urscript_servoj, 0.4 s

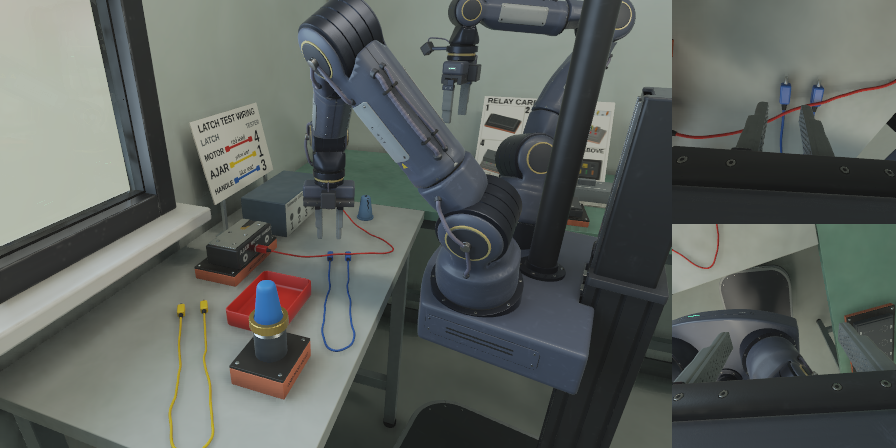R joints -37 -18 -5 114 -18 95 33, 240 -202 307, 0 0 -100, 0 -100 0, 110. L joints 1 35 25 112 -43 53 -7, 407 100 69, 0 0 -100, -86 -50 0, 32. Torso joints 534. Base. Camera -75 840 499, 48 -77 -42, -85 -53 0
servoj([-0.6502, -0.3100, -0.0864, 1.9899, -0.3203, 1.6529, 0.5753]) # right
rq_move(0) # right
servoj([0.0175, 0.6194, 0.4408, 1.9484, -0.7566, 0.9170, -0.1157]) # left
rq_move(181) # left
set_torso([0.534])
set_base([0.000, 0.000, 0.0000])

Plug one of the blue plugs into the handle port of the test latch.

servoj([-0.6504, -0.3098, -0.0860, 1.9883, -0.3200, 1.6543, 0.5754]) # right
servoj([0.0275, 0.6629, 0.4294, 1.9607, -0.8066, 0.8753, -0.0763]) # left
set_base([0.000, 0.000, -0.0002])
